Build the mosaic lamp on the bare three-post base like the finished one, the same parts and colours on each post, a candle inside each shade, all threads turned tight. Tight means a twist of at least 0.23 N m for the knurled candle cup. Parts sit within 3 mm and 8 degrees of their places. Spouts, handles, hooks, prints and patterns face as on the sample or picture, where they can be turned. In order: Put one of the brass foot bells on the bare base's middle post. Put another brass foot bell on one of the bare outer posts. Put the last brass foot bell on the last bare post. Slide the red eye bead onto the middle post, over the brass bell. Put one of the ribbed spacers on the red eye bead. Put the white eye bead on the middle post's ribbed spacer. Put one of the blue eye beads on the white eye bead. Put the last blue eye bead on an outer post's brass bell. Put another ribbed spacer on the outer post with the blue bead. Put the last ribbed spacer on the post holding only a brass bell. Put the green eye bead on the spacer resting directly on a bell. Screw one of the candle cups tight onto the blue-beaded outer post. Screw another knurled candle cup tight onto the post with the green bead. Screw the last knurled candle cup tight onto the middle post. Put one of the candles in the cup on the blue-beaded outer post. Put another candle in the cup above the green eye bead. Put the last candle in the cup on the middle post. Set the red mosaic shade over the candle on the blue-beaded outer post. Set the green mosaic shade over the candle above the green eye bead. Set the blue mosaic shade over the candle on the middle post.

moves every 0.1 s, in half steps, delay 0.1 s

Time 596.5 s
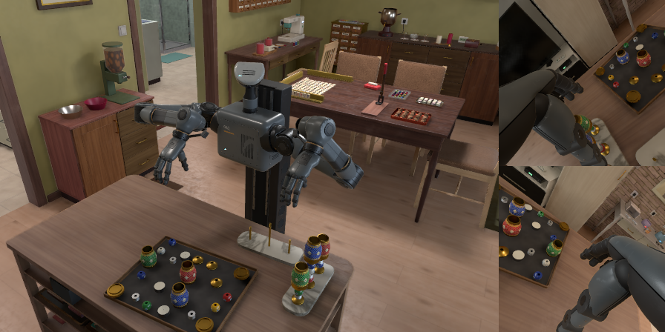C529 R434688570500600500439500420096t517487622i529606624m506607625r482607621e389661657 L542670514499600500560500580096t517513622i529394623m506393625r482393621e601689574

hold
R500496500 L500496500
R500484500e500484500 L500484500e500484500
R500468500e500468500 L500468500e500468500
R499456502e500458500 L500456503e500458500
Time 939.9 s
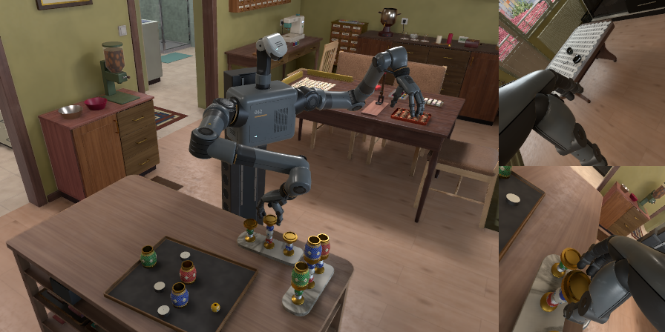C529 R525717541501600500425501566059t517509624i527584625m506584625r487540567e465645550 L665641632500600499452500588096t517513622i529394623m506393625r482393621e636661710

hold
R500500500500504500500t500505500i500495500m500495500
R500502500500508500500
R500502500500516500500t500505500i500495500m500495500
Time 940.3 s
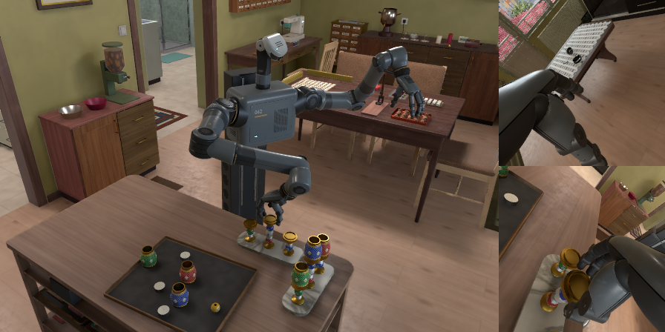C529 R525717541501600500427501569053t517511624i527580625m506581625r487540567e465646550 L666641632500600499452500588096t517513622i529394623m506393625r482393621e636661710

R500500500502524501500t500499500i500495500m500495500
R500500500502540501500i500495500m500495500e492494501
R500500500500562500500i500501500m500495500
R500498500498574499500t501508500i500497500m500497499r500500499
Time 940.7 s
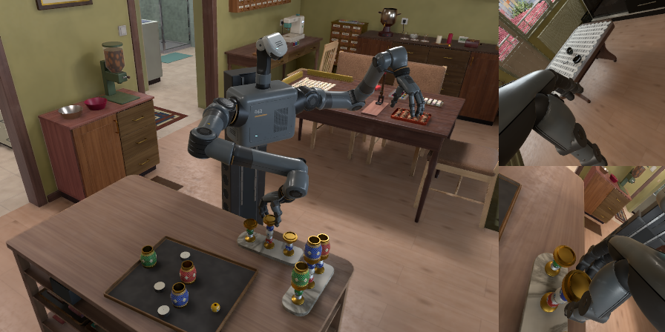C529 R525717541500600500445500584051t516510624i526578625m506577625r487540567e464645550 L666641632500600499452500588096t517513622i529394623m506393625r482393621e635661710

R501500498500580500500t501516499i500494499m500494498r500500497
R501500498500580500500t502522497i499490498m500491497e453490513 Le501500498
R500498500501580498500t502520497r500500497
R500498500501578498500t502520497i499489498m500488497r500500497
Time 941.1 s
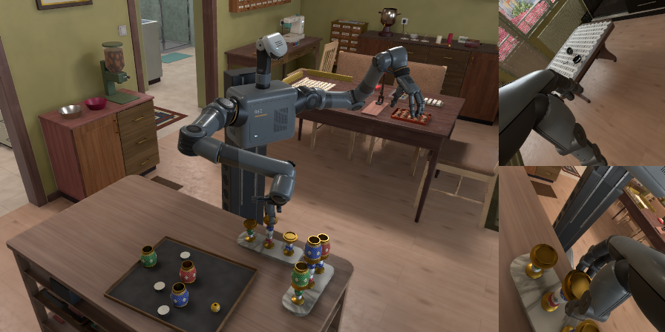C529 R525717541500600499502501600047t516514624i526577624m506577625r487540564e455644552 L666641632500600499452500588096t517513622i529394623m506393625r482393621e635661710

R500498500500580500500r500500497
R500498500498574499500r500500497e449476525
R500498500500564497500
R500498500501544498500m500489497r500501497
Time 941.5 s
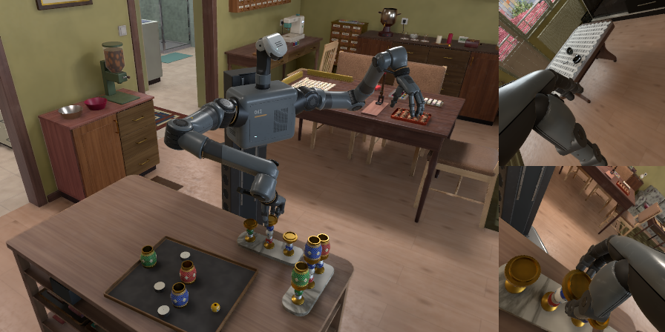C529 R525717541500600499556501583047t516514624i526577624m506577625r487540560e443641557 L665641632500600499452500588096t517513622i529394623m506393625r482393621e636661710

R500498500500520500500
R500498500500504500500
Rr500501499
hold
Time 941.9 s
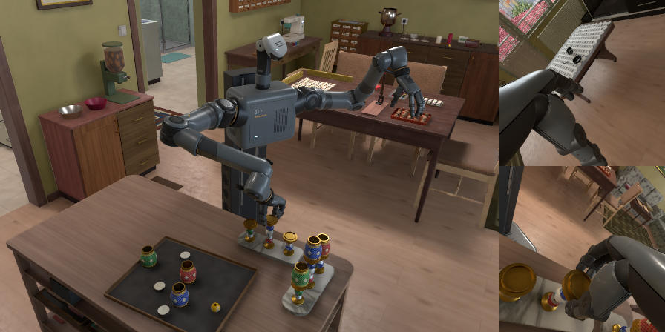C529 R525717541500600500568500574047t517514624i526577624m506577625r487541558e439639560 L666641632500600499452500588096t517513622i529394623m506393625r482393621e636661710

hold
hold
R497498500
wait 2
R499498502500498500500t500510499i500494500m500494499
R499498502500494500500t500501500i500500501m500499500
R499496502500488500500t500499500i500501500m500501500
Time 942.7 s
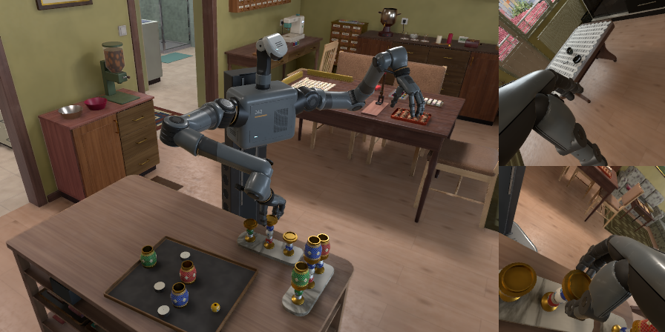C529 R525717541500600499566500575048t516513624i526577625m506577625r487542557e439639560 L666641632500600499452500588096t517513622i529394623m506393625r482393621e636661710

R499498502500476500500t500499500i500502500m500502500
R499498502500452500500t500498500i500502499m500502500
R500500500500430500500t500498500i500503500m500502500
R501500498500420500500t500496500i500504500m500505500r500499503e562512471
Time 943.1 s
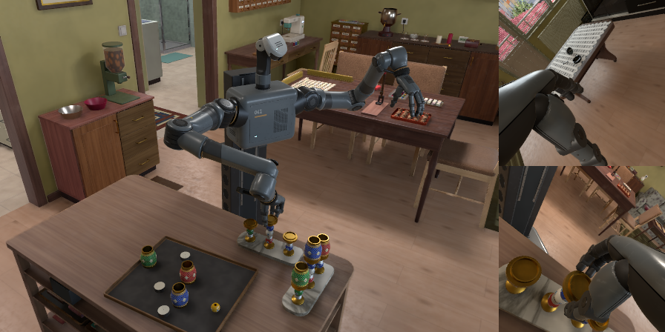C529 R525717541501600499537500593053t516510624i527580625m506580625r487542557e446642556 L665641632500600499452500588096t517513622i529394623m506393625r482393621e636661710

R500500500500416500500t500498500i500504500r500499505
R500500500499416502500t500499500r500498506
R500500500499418502500t500501500r500499506
R500500500500418500500
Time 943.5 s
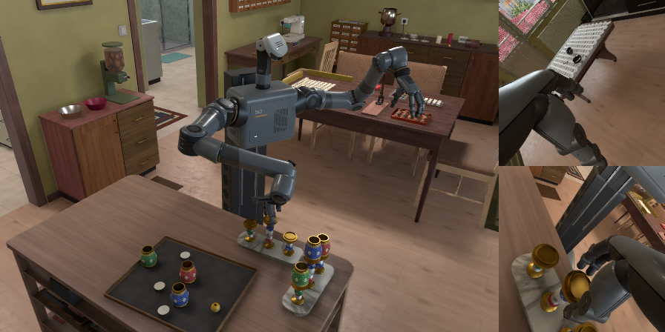C529 R525717541501600500475500597059t516509624i527584625m506584625r487540564e458645552 L666641632500600499452500588096t517513622i529394623m506393625r482393621e636661710

R500500500500420500500r500500503e542502490
R500500500499430502500
R500500500499444502500
R500500500499468502500
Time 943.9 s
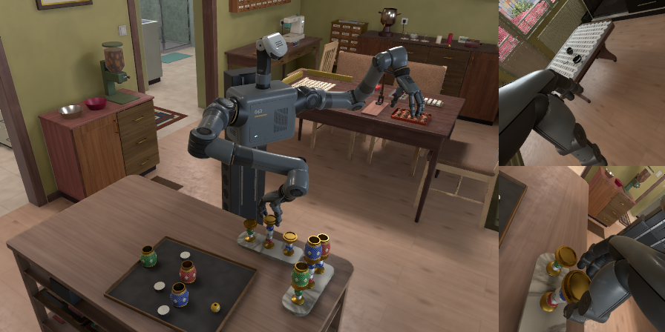C529 R525717541501600500433500574058t517509624i527584625m506584625r487540566e464645550 L666641632500600499452500588096t517513622i529394623m506393625r482393621e635661710

hold
R499500502500498500500
hold
hold
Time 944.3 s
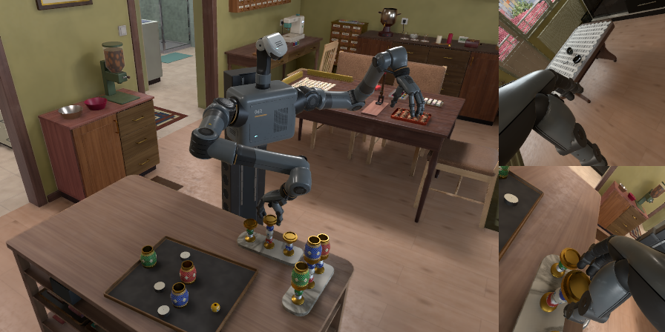C529 R525717541500600500426500567058t517509624i527584625m506584625r487540567e465646550 L666641632500600499452500588096t517513622i529394623m506393625r482393621e635661710

R500500500
hold
hold
R498502499
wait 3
R502500501500504500500t500504500i500495500m500495500
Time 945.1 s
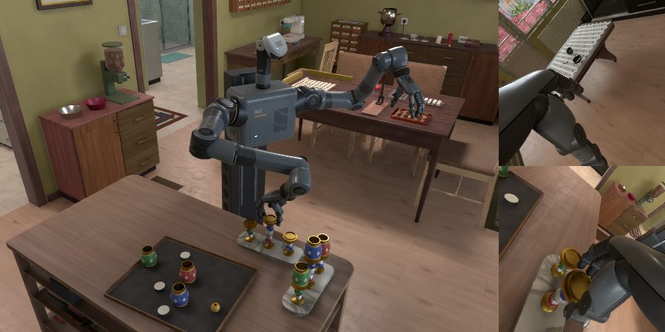C529 R525717541500600500426500567058t517509624i527584625m506584625r487540567e465646550 L666641632500600499452500588096t517513622i529394623m506393625r482393621e635661710

R502500501500510500500
R500500500500520500500t500504500i500495500m500494500
R498500499500532500500t500499500i500495500m500494500
R498500499500550500500i500495500m500494500e482494503 Le501500498
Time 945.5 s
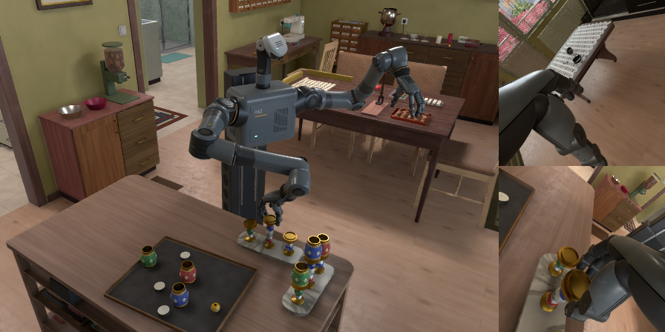C529 R525717541500600500437500577051t516511624i526579625m506578625r487540567e464646550 L666641632500600499452500588096t517513622i529394623m506393625r482393621e635661710

R500500500500568500500t501503500i500499500m500498499
R500500500498578499500t501512499i500497500m500496498r500500498
R501500498500580500500t502520497i500494499m500493497r500500497e456488513
R500500500501580498500t502521497i499491499m500491498
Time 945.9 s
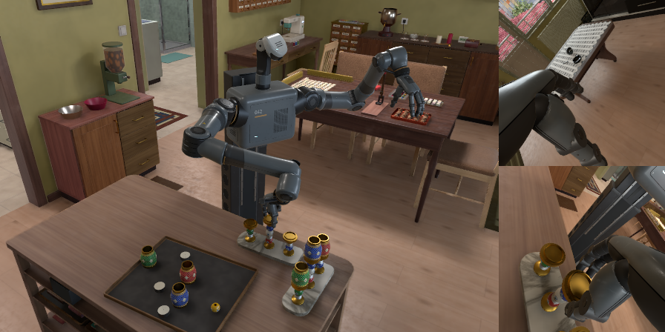C529 R525717541500600499479501598049t516512624i526578625m506577625r487540566e459645551 L666641632500600499452500588096t517513622i529394623m506393625r482393621e636661710

R500498500501580498500t502521497i499489499m500488498r500500497
R499498502500580500500r500500497
R500500500500578500500i499489498m500488497r500500497
R500500500498568499500r500500497e451478525
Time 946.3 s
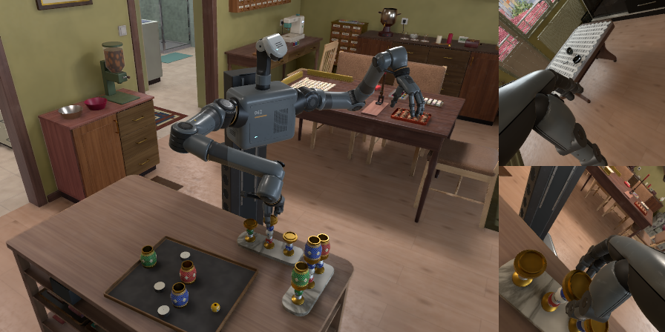C529 R525717541500600500539500592047t516513624i526577625m506577625r487540562e448643555 L665641632500600499452500588096t517513622i529394623m506393625r482393621e636661710

R500498500498556499500
R500498500501532498500r500501497
hold
hold
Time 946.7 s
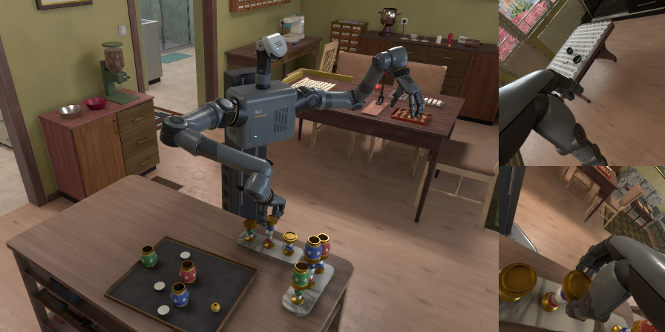C529 R525717541500600500567500574047t515513624i526577625m506577625r487541558e439639560 L666641632500600499452500588096t517513622i529394623m506393625r482393621e636661710

Rt503521497r500501499
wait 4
R500496500499498502500t501511499i500495500m500494499
R500496500497494500500t499500500i500499500m500499500
R499496502498488499500t500499500i500501500m500501500
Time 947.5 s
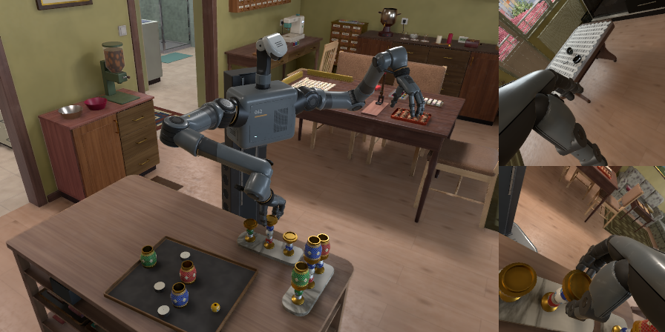C529 R525717541500600500566500575047t516513624i526577625m506577625r487542557e439639560 L666641632500600499452500588096t517513622i529394623m506393625r482393621e636661710

R499498502500476500500t500499500i500501500m500502500
R498498499500452500500t500499500i500502500m500502500
R498498499500430500500t500498500i500503500m500502500
R500500500502420501500t500496500i500505500m500506500r500499504e562516471
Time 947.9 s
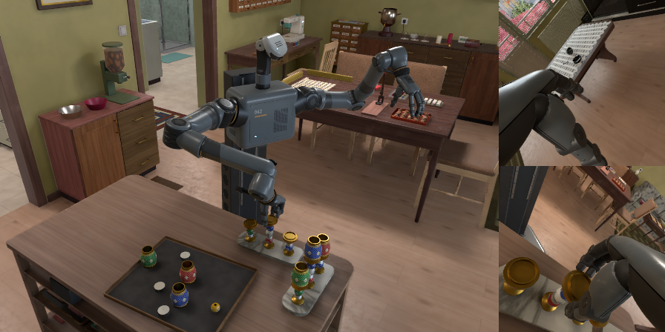C529 R525717541501600499543500590052t516511624i527580625m506580625r487542557e446642556 L665641632500600499452500588096t517513622i529394623m506393625r482393621e636661710

R502502501500418503500t501498500m500505500r500499505
R500502500499418502500r500498506
R499500502500418500500t501501500r500499506e552510483
R499500502499418502500
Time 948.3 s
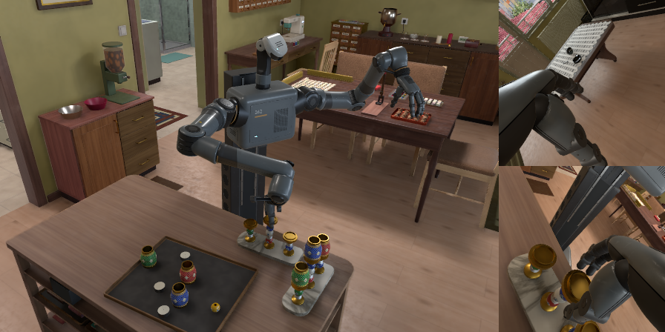C529 R525717541501600500490500600059t516508624i527584625m506585625r487540562e455645552 L666641632500600499452500588096t517513622i529394623m506393625r482393621e636661710

R500500500499420502500
R500500500499430502500e532500495
R500500500499444502500
R500500500500468500500r500500501
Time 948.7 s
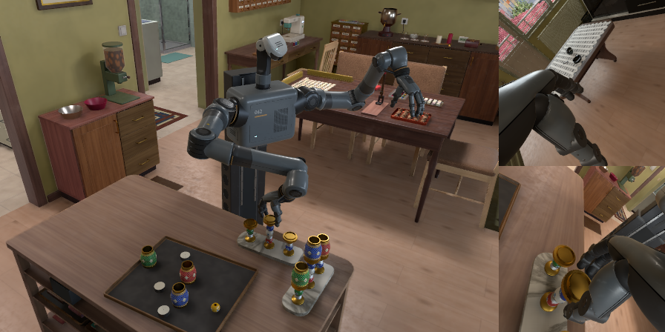C529 R525717541500600500436500577059t517509624i527584625m506585625r487540566e464646550 L666641632500600499452500588096t517513622i529394623m506393625r482393621e636661710

hold
hold
hold
hold
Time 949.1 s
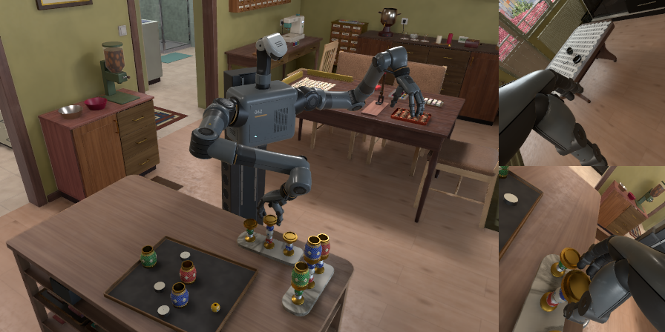C529 R525717541500600500426500567059t517509624i527584625m506585625r487540567e466646550 L665641632500600499452500588096t517513622i529394623m506393625r482393621e636661710

hold
R499502502
hold
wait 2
R500500500500502500500t500505500i500495500m500494500
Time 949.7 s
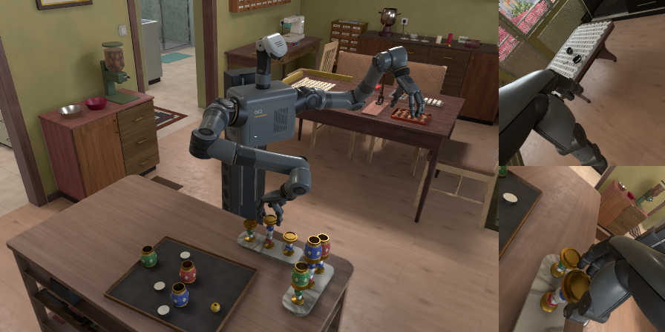C529 R525717541500600500426500568059t517509624i527584625m506585625r487540567e465646550 L666641632500600499452500588096t517513622i529394623m506393625r482393621e636661710

R500500500500506500500
R500500500500518500500m500494499
R500500500500530500500t500499500i500495500m500494499
R498500499500550500500i500495500m500494500
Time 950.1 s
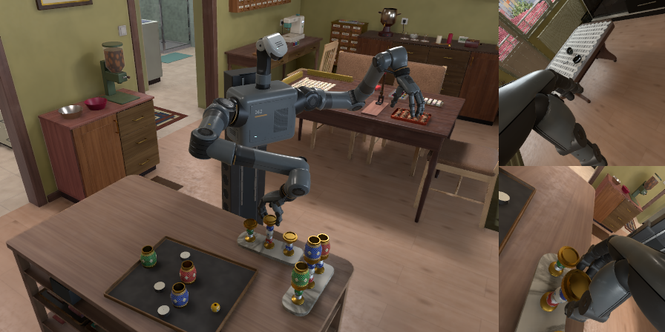C529 R525717541500600500436500577051t516512624i526579625m506578625r487540567e464646550 L666641632500600499452500588096t517513622i529394623m506393625r482393621e636661710

R500500500500570500500t501501500i500499500m500499500e471492504 Le500502500
R500500500500578500500t501510499i500498499m500497499r500500498
R500500497500578500500t501518498i500495499m500494498r500500497
R500500500500580500500t502522497i499491499m500491498
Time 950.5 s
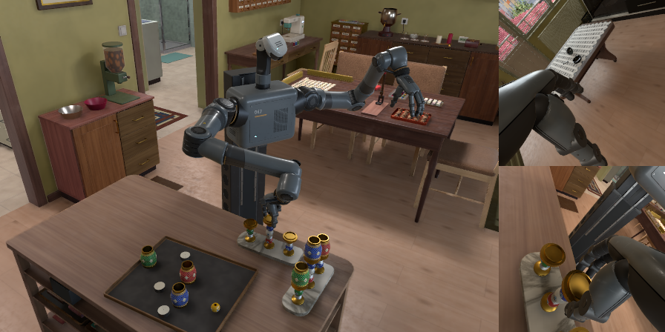C529 R525717541500600500485500599048t516513623i526578625m506577625r487540565e457645552 L666641632500600499452500588096t517513622i529394623m506393625r482393621e636661710

R500498500498580499500t502520497r500500497e446484518
R499498502500580497500t502521497i499489499m500488498r500500497
R499498502501578498500m500489497r500500497
R500498500500570500500r500500497
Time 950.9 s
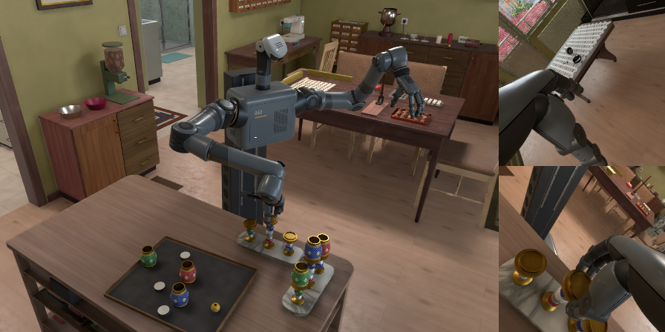C529 R525717541500600499538501593047t516514623i526577625m506577625r487540562e448643555 L666641632499600499452500588096t517513622i529394623m506393625r482393621e636661710

R500498500500556500500
R499498502498532499500r500501497
R499498502498512499500
hold
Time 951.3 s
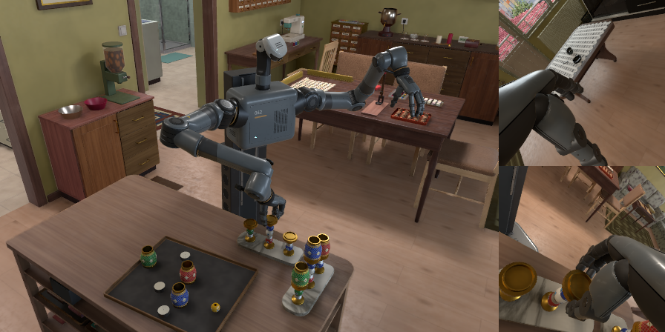C529 R525717541500600499567501574047t515514624i526577625m506577625r487541558e439640560 L666641632500600499452500588096t517513622i529394623m506393625r482393621e636661710

Rt503521497r500501499
hold
hold
Ri499490498r500501499
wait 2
R499496502500496500500t502511499i500495500m500494499
R499496502500492500500t500501500i500500501m500500501r500499501
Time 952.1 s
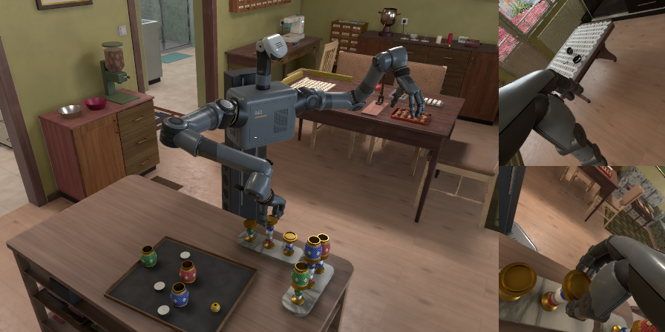C529 R525717541500600499567501574047t515513624i526577625m506577625r486543557e439640560 L666641632500600499452500588096t517513622i529394623m506393625r482393621e636661710

R499496502500486500500t500499500i500501500m500501500e511498493
R499498502500476500500t499498500i500501500m500502500
R497498500500454500500i500502499m500502499
R499500502500430500500t500498500i500503500m500503500
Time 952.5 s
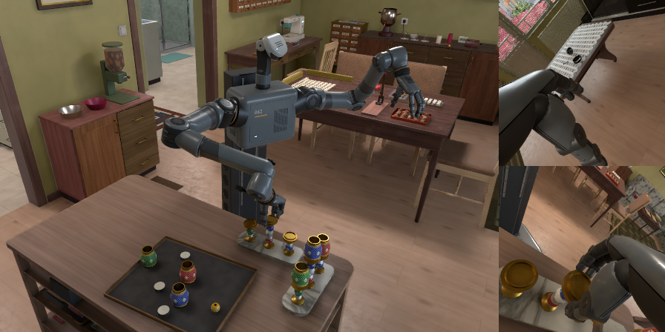C529 R525717541500600499558500582051t516511624i526579625m506579625r487542557e441641559 L666641632500600499452500588096t517513622i529394623m506393625r482393621e636661710

R501500498500420500500t501496500i501505500m500506500r500499503e562512471
R501500498499418502500t501497500m500505500r500499505
R500498500499418502500t501499500m500503500r500499506
R499500502499418502500t501501500r500500506
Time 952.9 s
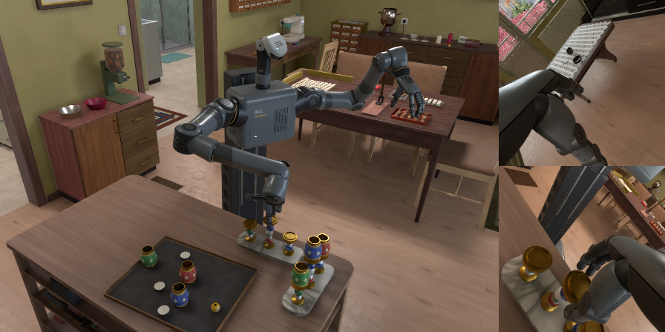C529 R525717541501600500497501600060t516508624i527584625m506585625r487540561e455645552 L666641632500600499452500588096t517513622i529394623m506393625r482393621e636661710

R500500500499418502500m500499500r500500504e550506486
R500500500499420502500
R500500500500430500500r500500501
R500500500500444500500
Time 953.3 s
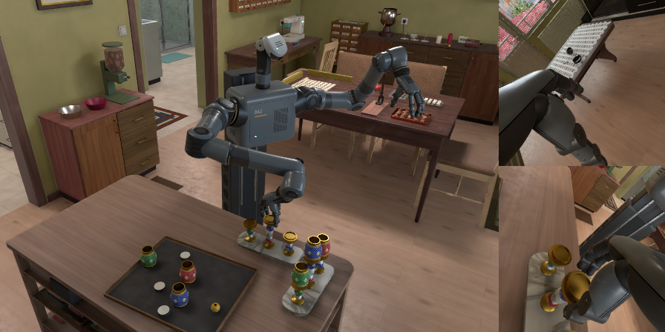C529 R525717541501600500446501584059t517509624i527584625m506584625r487540566e462646551 L666641632500600499452500588096t517513622i529394623m506393625r482393621e636661710

R500500500499468502500
hold
hold
R500500500500500500500
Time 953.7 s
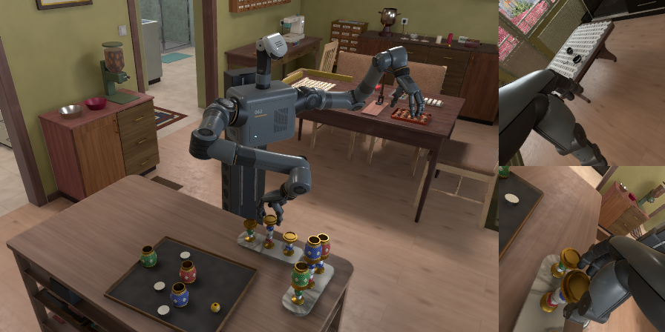C529 R525717541500600500425500567059t517509624i527584625m506584625r487540566e465646550 L666641632500600499452500588096t517513622i529394623m506393625r482393621e636661710

hold
Rt500503500i500498500m500497500
R500500500500504500500t500505500i500496500m500495500
R500500500500510500500i500496500m500494500
R500500500500520500500t500499500i500495500m500494500
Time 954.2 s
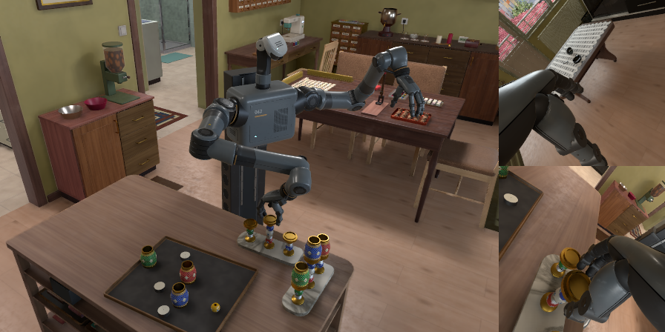C529 R525717541500600500428500569053t517511624i527581625m506580625r487540566e465646550 L666641632500600499452500588096t517513622i529394623m506393625r482393621e636661710

R500500500500532500500t500499500i500495500m500494500e490494500
R498500499500552500500i500495500m500499500
R500500500501568498500t500503500i500498500m500498499
R500500500501576498500t501511499i500495499m500494498r500500498
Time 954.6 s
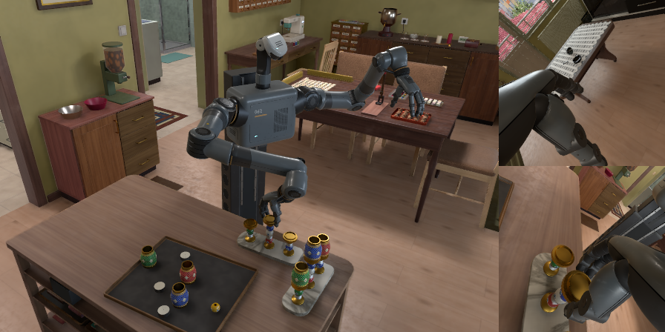C529 R525717541500600500458500591050t517510624i526577625m506577625r487540566e461646551 L665641632500600499452500588096t517513622i529394623m506393625r482393621e636661710

R501500498500576500500t501519498i499492498m500490497r500500497e458490510 Le501500498
R500500500500558500500t502520497i499491498m500490497
R500498500500536500500t502521497i499489498m500488497r500500497
R500498500500528500500r500500497
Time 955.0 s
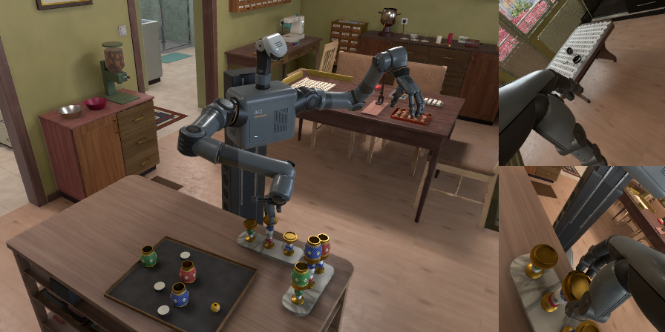C529 R525717541500600500497500600047t516513623i526576624m506576625r487540564e455645553 L665641632500600499452500588096t517513622i529394623m506393625r482393621e636661710

R500498500501526498500t502520497
R500498500501526498500r500500497
R500498500500530500500
R500498500500548500500
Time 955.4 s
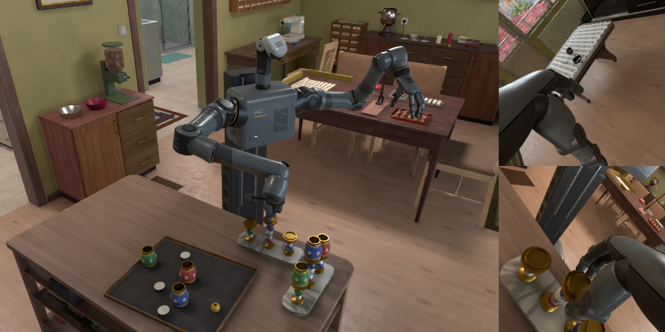C529 R525717541500600500518500598047t516513623i526576624m506576625r487540560e451644554 L666641632500600499452500588096t517513622i529394623m506393625r482393621e636661710

R500498500498566499500r500501498e450482524
R500498500498568499500
R498498499501556498500
R498498499501532498500r500501499
